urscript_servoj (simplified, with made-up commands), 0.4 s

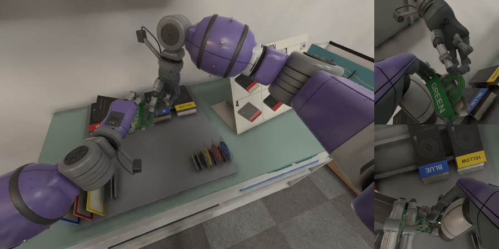R joints 104 31 -70 87 87 -91 102, 520 -37 164, -42 63 -65, 51 -43 -75, 4, tips 15 36 124, 24 54 126, 6 56 125, -10 43 56. L joints 72 43 -72 126 -17 -56 64, 532 20 148, 67 -17 -73, -62 41 -67, 81, tips 16 1 125, 23 -95 126, 6 -95 125, -10 -44 56. Torso joints 412. Base. Head -19 49. Camera 166 -25 489, 62 -21 -76, -32 -95 0
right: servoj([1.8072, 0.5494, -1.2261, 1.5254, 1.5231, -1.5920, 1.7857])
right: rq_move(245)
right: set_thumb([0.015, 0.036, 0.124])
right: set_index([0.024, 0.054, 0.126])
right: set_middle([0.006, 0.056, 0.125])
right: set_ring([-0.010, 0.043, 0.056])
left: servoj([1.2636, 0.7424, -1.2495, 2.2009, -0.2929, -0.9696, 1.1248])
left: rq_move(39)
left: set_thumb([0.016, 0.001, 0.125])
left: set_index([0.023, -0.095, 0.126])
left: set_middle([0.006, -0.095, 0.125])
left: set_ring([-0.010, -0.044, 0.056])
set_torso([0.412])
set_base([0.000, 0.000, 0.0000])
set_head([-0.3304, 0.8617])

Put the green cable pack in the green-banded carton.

right: servoj([1.8067, 0.5507, -1.2258, 1.5265, 1.5233, -1.5912, 1.7859])
right: rq_move(238)
right: set_thumb([0.015, 0.035, 0.124])
right: set_index([0.024, 0.056, 0.126])
right: set_middle([0.006, 0.057, 0.125])
left: rq_move(78)
left: set_thumb([0.017, -0.018, 0.125])
left: set_index([0.023, -0.085, 0.127])
left: set_middle([0.006, -0.088, 0.125])
left: set_ring([-0.010, -0.044, 0.055])
